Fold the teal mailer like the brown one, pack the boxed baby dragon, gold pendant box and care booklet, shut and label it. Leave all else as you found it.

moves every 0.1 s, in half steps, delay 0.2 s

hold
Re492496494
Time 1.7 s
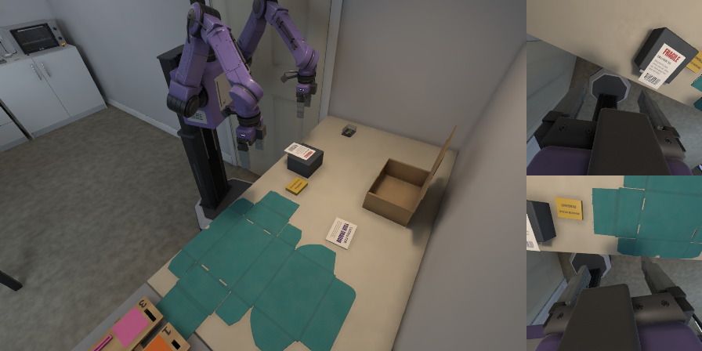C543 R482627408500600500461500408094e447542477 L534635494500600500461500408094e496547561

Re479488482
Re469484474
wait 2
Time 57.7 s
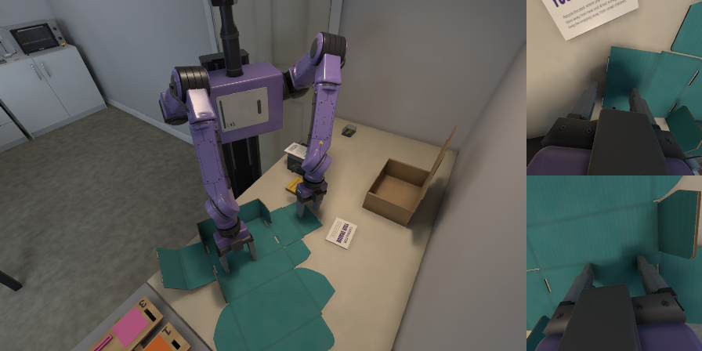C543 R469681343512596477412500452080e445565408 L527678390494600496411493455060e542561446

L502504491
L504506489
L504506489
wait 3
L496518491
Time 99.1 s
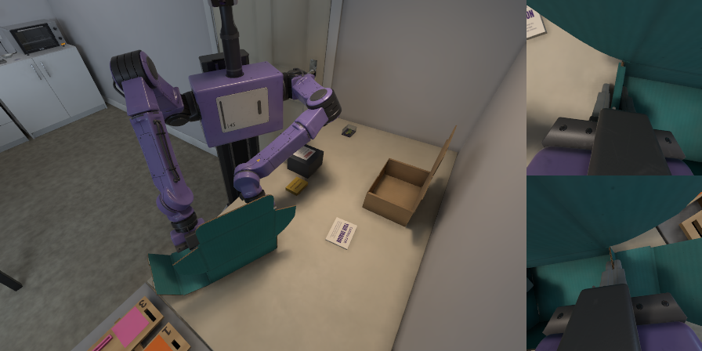C543 R445668335524587458413500450002e413554406 L494677364530587461413508451016e540596430

L506506499
L506512499
L506520499
L506528499499500496500
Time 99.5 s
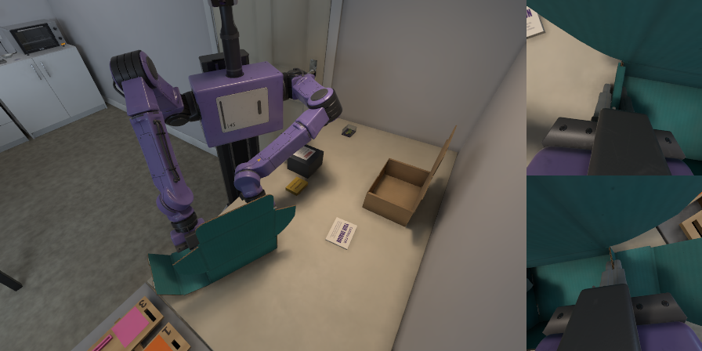C543 R445668335524587458413500450002e413554406 L494677364529587460413507451016e541596430

L506536499
hold
L506536499
hold
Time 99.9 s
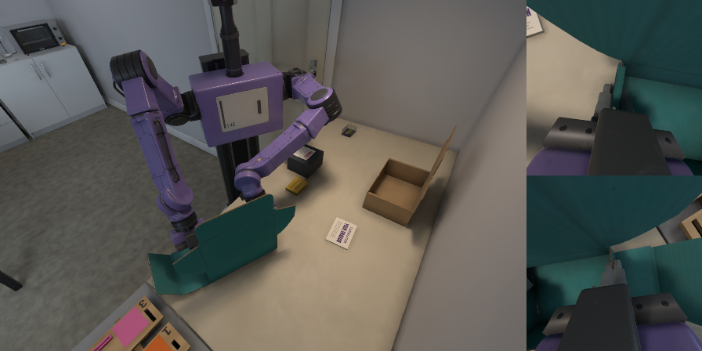C543 R445668335524587458413500451002e413554405 L494677364529587460413506451016e541596430

L506534499
hold
hold
L506534499499500494510
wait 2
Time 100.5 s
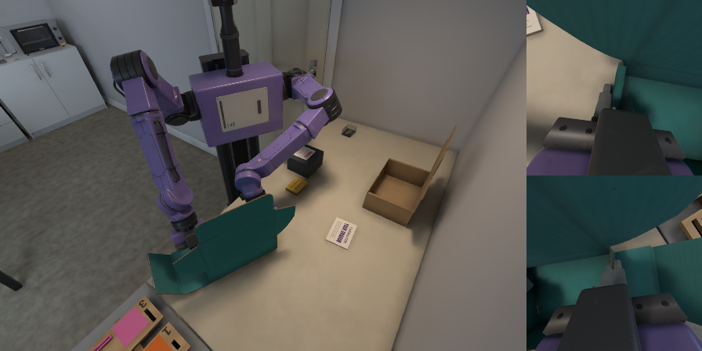C543 R445668335524587458413500451002e413554405 L494677364528587461413506451019e541596430

hold
hold
L505528497494500493491
hold
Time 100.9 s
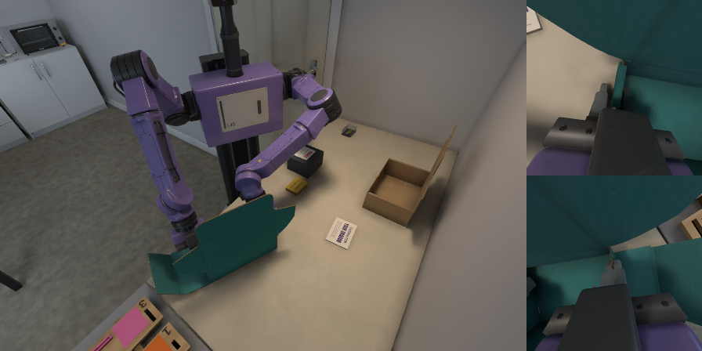C543 R445668335524587458413500451002e413554406 L494678364528588462413507451025e541597430

L507528496
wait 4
L507518496
L507510496496498493491e496504499
L507508496
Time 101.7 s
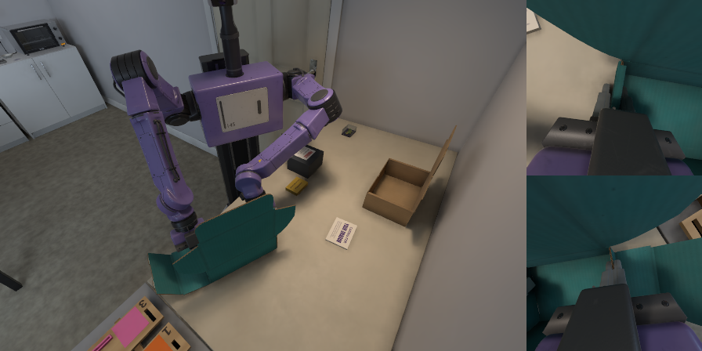C543 R445668335524587458413500450002e413554406 L493678364528588462413506452018e541597430

hold
hold
R498510499502502500520
hold
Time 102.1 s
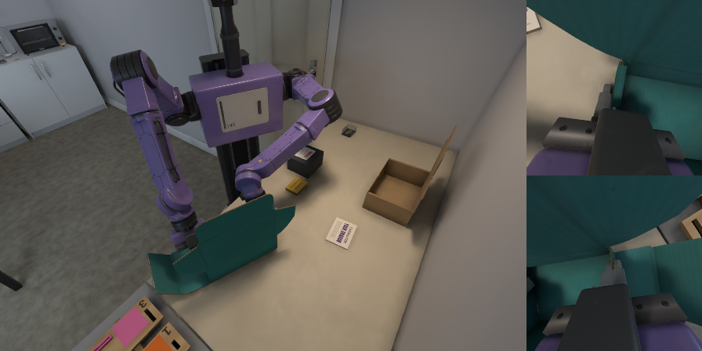C543 R445668335524588458413500450002e413554406 L494678364528588462413507451015e541597430

hold
hold
R500504500500500500500
R495510505491500496500
R492518510481500490500
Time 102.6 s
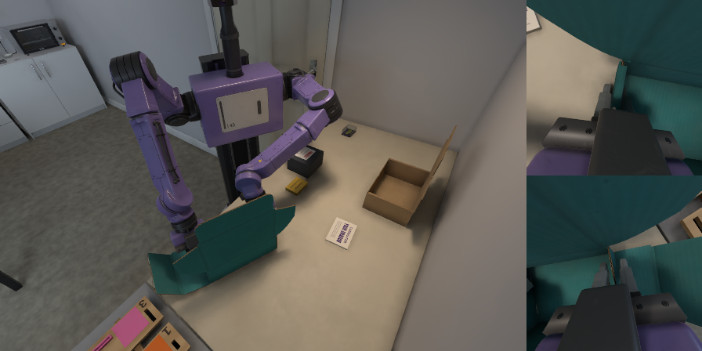C543 R444669335524588458413500451022e413554405 L494678364528588462413507451015e541597430

R488522517474500486500
R488524517471500482494
R493528512478500487500
R499530504486500493496
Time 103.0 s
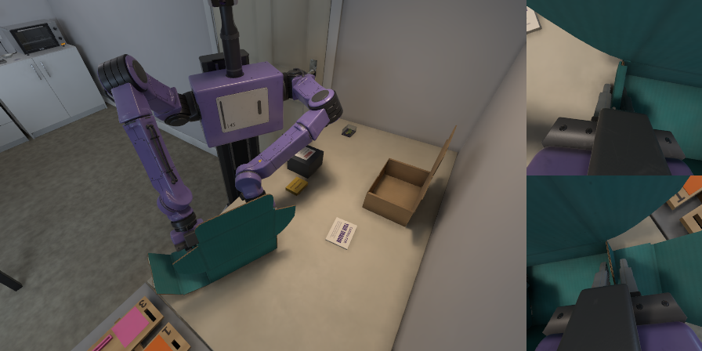C543 R443672337528582450413500451021e397559403 L494678364528588462413506451015e541597430

R506526490 L507508496
R512520483
R511516485
R508514490
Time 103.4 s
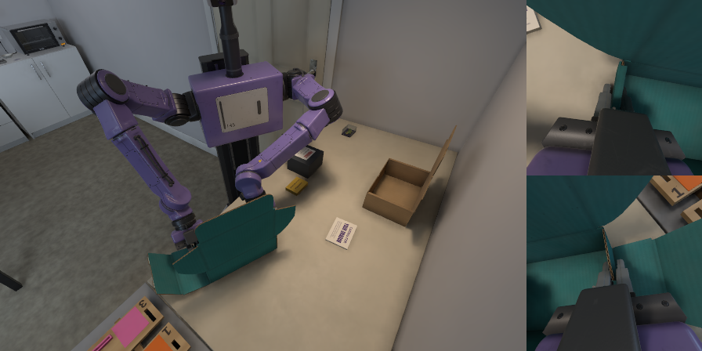C543 R443675338532576444413500451012e391564400 L494678364528588462413506451015e541597430

R503510495500500498500
hold
hold
hold
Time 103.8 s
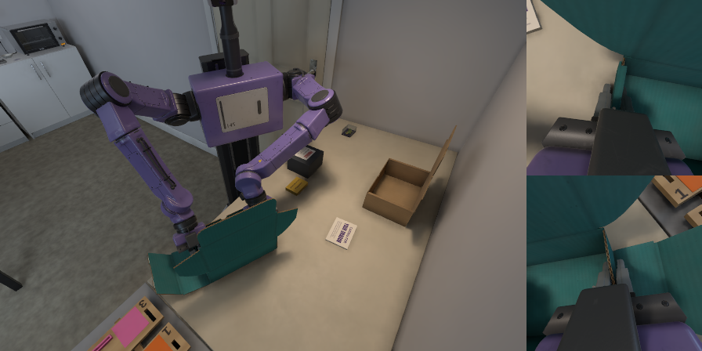C543 R444676336532577444413500451012e392565399 L494678364528588462413507451015e541597430

R501508496498500499488 L505508497494500493507
hold
hold
hold
R500512498505500503500
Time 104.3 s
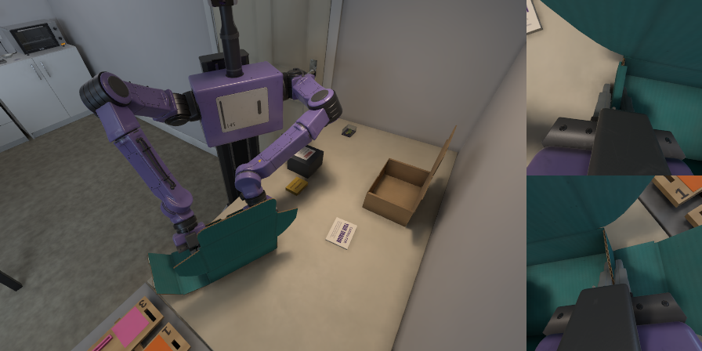C543 R444676336532577444413500450007e392565399 L494678364528588462413507451016e541597430

R497520503514500509500
R495522505521502511500 L505512497
R495522505 L505514497
L505520497
L505526497
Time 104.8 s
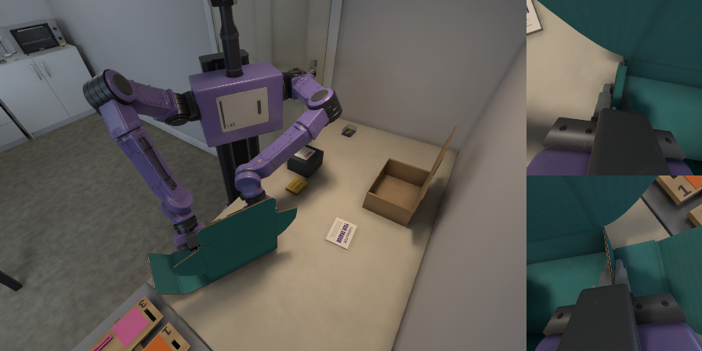C543 R444677337530580448413500450008e396563399 L494678364529588462413507451016e541597430

L505534497
L505538497
L505540497497502495500
hold
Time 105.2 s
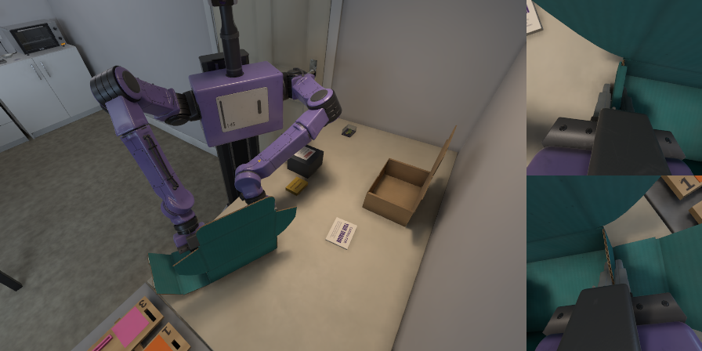C543 R443677337528582450413500451007e400562399 L494678364529588462413507451016e541597429

hold
hold
hold
hold
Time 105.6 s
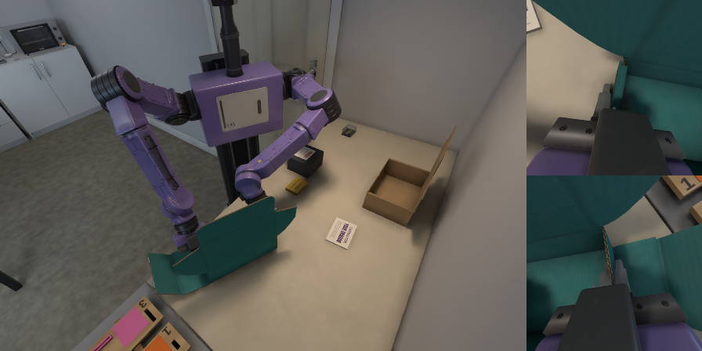C543 R443677337528582451413500451007e401562399 L494678364528588462413507451016e540597429

hold
R498514499502500501515
hold
hold
hold
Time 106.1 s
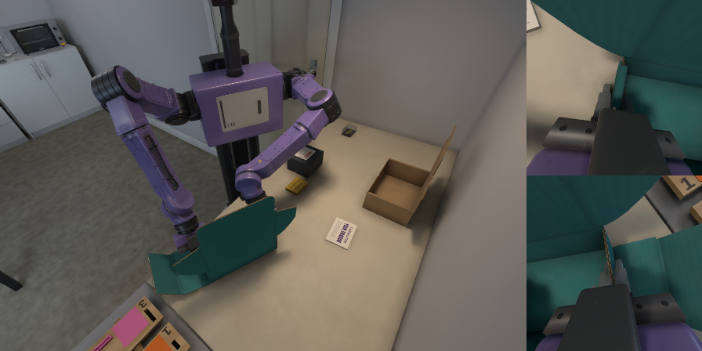C543 R443677337527582451413500451007e401562399 L494678364528589463413507451016e541598429

R499510496502500500500
hold
R499502496
R499464496 L507528496
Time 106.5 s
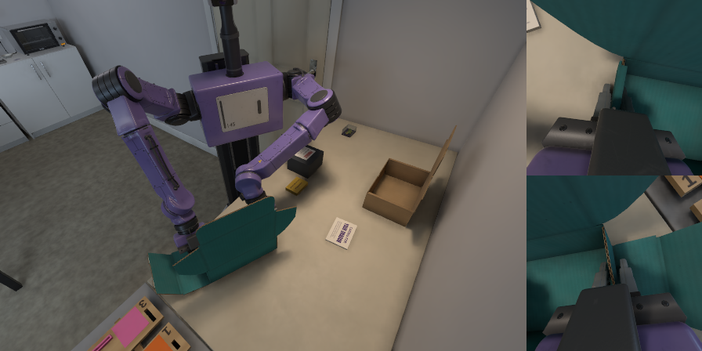C543 R443678338527583452413500451022e401562399 L494678364528589463413507451016e541598429

R499422496502500500503 L507520496
R495386503513500503500 L507518496
R483378514526498506497
R459398508536498504500
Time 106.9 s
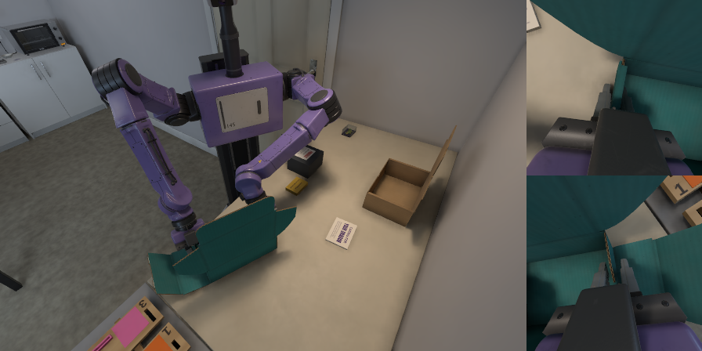C543 R443668338527584453413501451025e404554406 L494678364528589463413507451016e541597430

R435426493541496499493e514472534
R409460470543496492500
R393486456544494486494
R383502448543494482500
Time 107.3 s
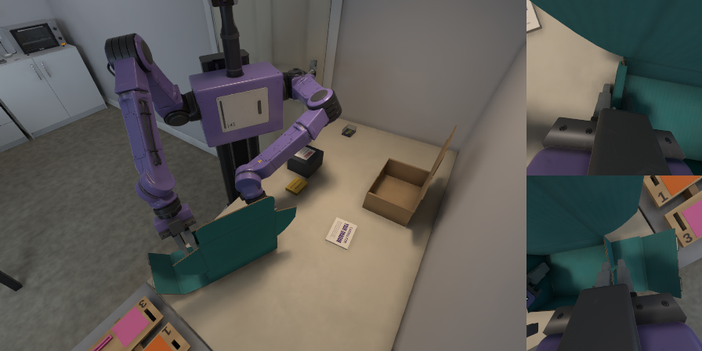C543 R434654338528592471414510450015e408547414 L494678364528589463413507451016e541597430

R380510444541494480492
R383516448541494480500
R392526454541494480500
R423554469537492481500
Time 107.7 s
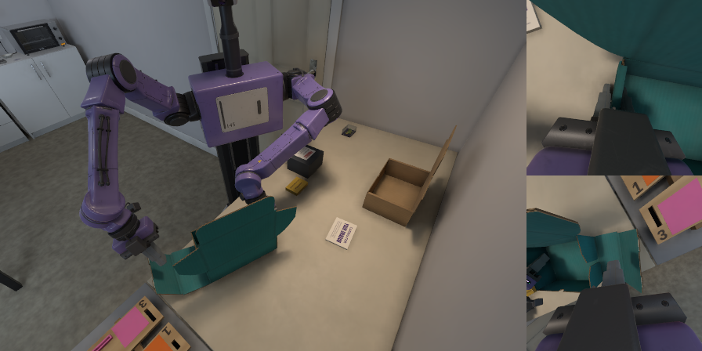C543 R416654330539592494418531452000e395559403 L494678364528589463413507451016e541597430

R457584483532492480500
R494610501528492481500
R519618512523494484500
R524588513516496488500
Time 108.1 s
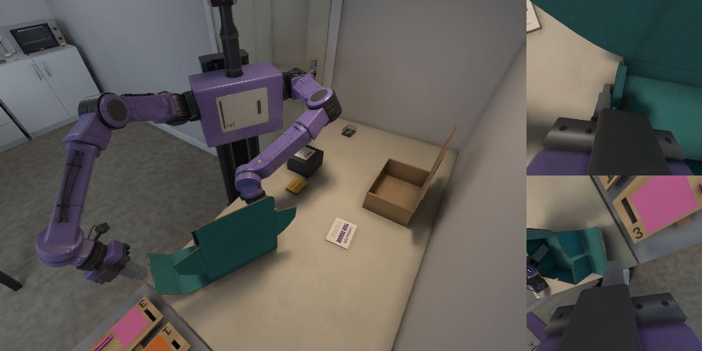C543 R406665326548586515425549457000e388580392 L494678364528588463413507451016e541597430

R516550507
hold
hold
R501504498
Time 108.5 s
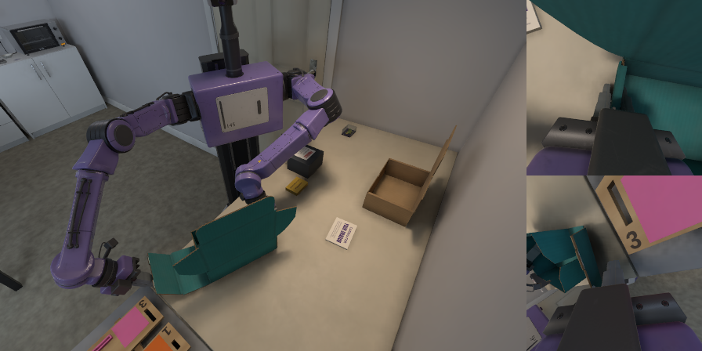C543 R409676328552582521428556459000e389590389 L494678364528588463413507451016e541597430

hold
R520504508
R552506529500502500500e518456508
R570498535498504500512
R560482521494506501500
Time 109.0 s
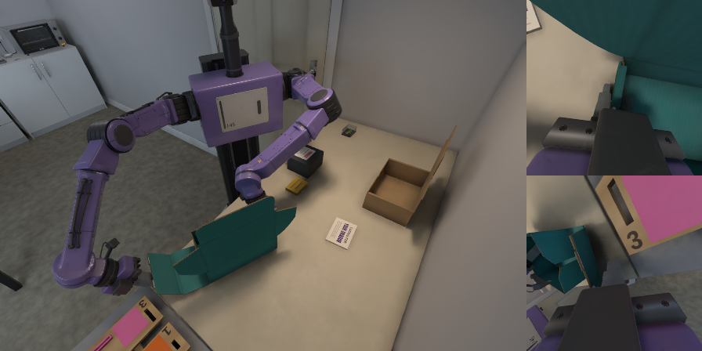C543 R412677330553582521428556459000e389588389 L494678364528588463413507451016e541597430

R545468500487510499530
R537460483480514492500
R544460477472520486514
R550462476467524483500
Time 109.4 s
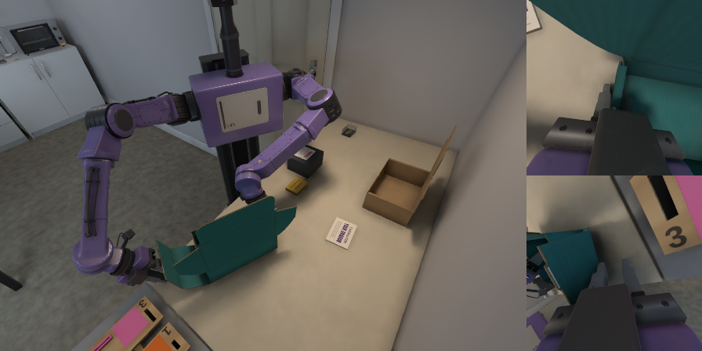C543 R420673332554583513427554459030e391578392 L494678364528588463413507451016e541597430

R556466483465526482507
R559468490465526482500
R558468503470522485500
R554468510479516491500
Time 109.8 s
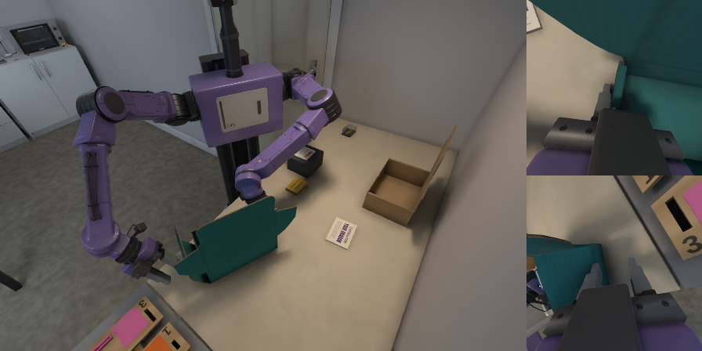C543 R429666329562578490426554459050e386570398 L494678364528588463413507451016e541597430

R549472517487508497504
R550482521492504502500
R544492522495502505500
hold
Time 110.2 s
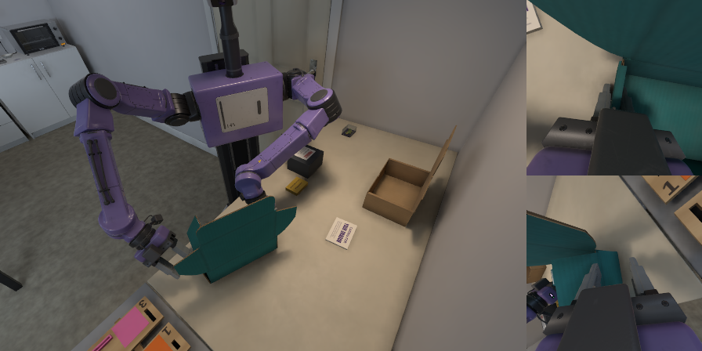C543 R437661332564574477425552458054e383565403 L494678364528588463413507451016e541597430

hold
hold
hold
R504506499
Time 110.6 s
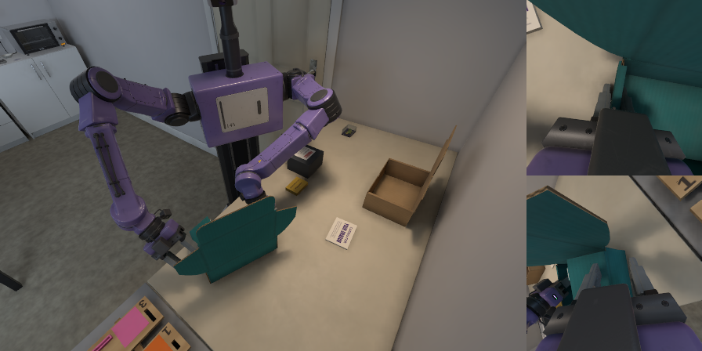C543 R440661334562574476424550458053e384562404 L494678364528588463413507451016e541597430

hold
R506506501500498502500
R520508506496498511500
R534510514489498523494
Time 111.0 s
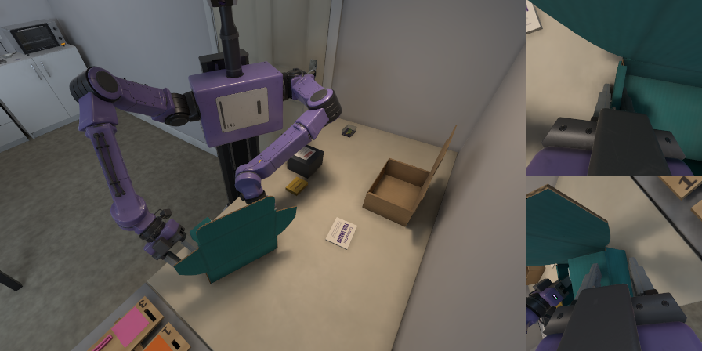C543 R440661334562574476424550458053e384562404 L494678364528588463413507451016e541597430

R537516516483500533500
R529524512481500540495
R515534505479500542500
R506540501479500542491
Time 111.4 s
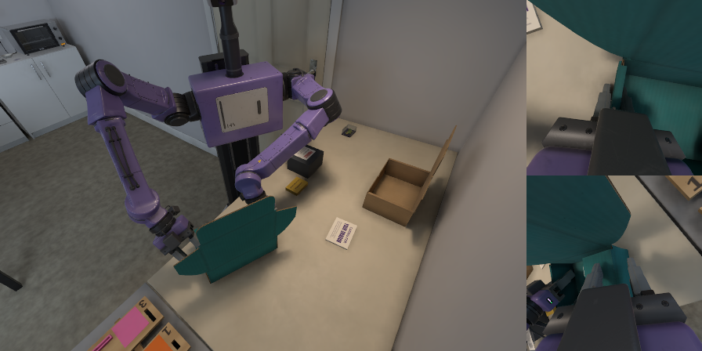C543 R445662337551581470418535455042e392557405 L494678364528588463413507451016e541597430

R499544496479500540500
R497544495480500538490
R492544492484500535500
R489542490485500530496
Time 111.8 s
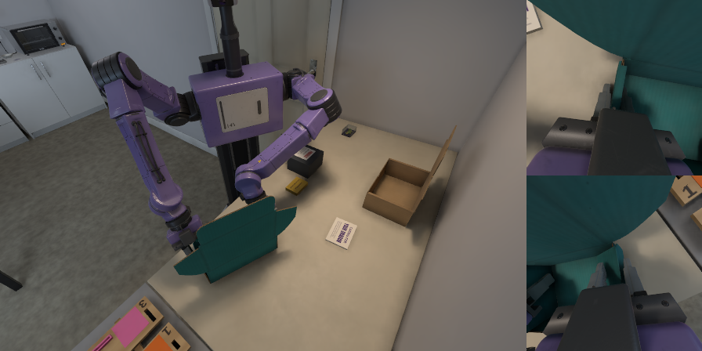C543 R446667337532585460413510452024e405555405 L494678364528588463413507451016e541597430

R486544485490500525500
R483546479492500518496
R485540479
R488532484497502507493
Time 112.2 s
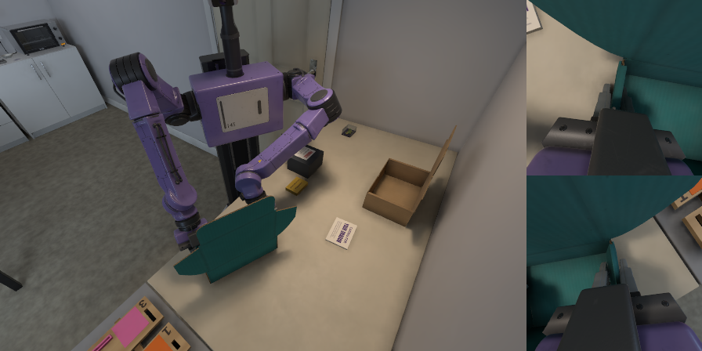C543 R445673336521586453413494451020e414556404 L494678364528588463413507451016e540597430

R491522488
R491520490
R491526490 L505526495
R491534490 L505530495
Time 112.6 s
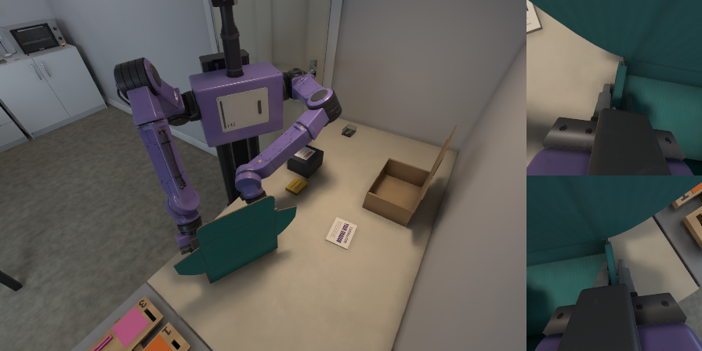C543 R444675335518586452413492452016e415558402 L494678364528588463413507451016e540597430

R491538490500500500505
R491542490 L505532495
R491546490
R491548490
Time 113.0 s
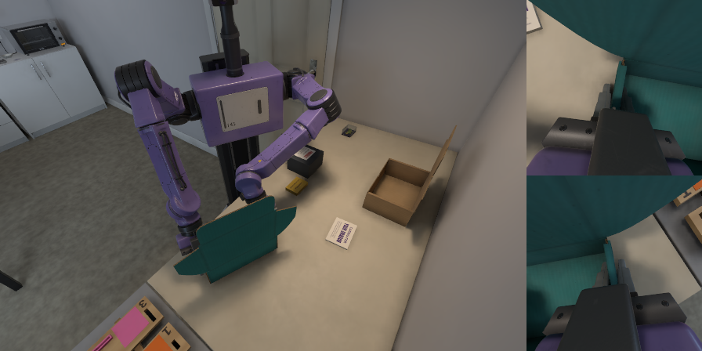C543 R444677335518586453413492452016e415559401 L494678364528588463413507451016e540597429

R493546489
R493544489498498500506
R493542489496498501504
hold
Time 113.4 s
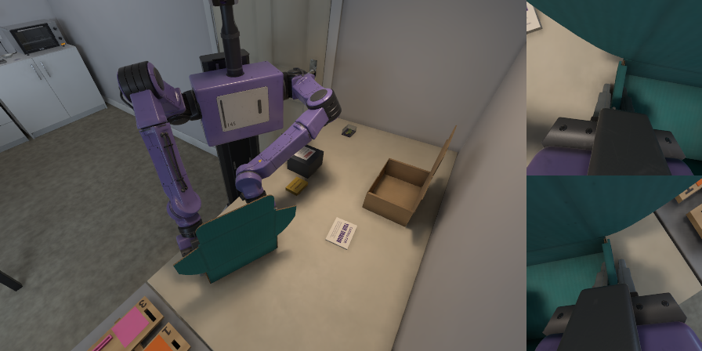C543 R444678335517587454412492453017e416560400 L494678364528588462413507451016e540597429

hold
hold
hold
R495540487495498497500
